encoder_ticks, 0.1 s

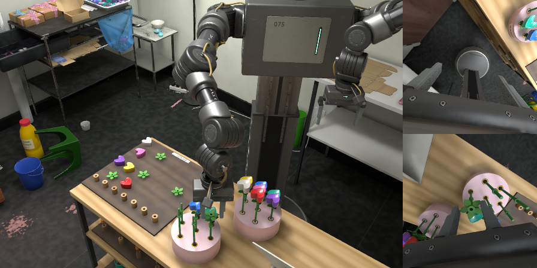R joints 93 14 -120 50 -69 21 -57, 664 -255 180, -1 0 -100, 11 -99 0, 42. L joints 127 14 -121 136 -51 12 -153, 365 131 321, 0 0 -100, 0 -100 0, 110. Torso joints 894. Camera 1430 -232 1043, -80 -6 -60, -7 100 0
3102,2204,683,2614,1267,2284,1399,42,3494,2207,675,3599,1469,2179,302,110,894

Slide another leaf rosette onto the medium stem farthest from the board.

3093,2204,682,2611,1273,2281,1399,39,3494,2207,676,3599,1469,2180,303,110,894
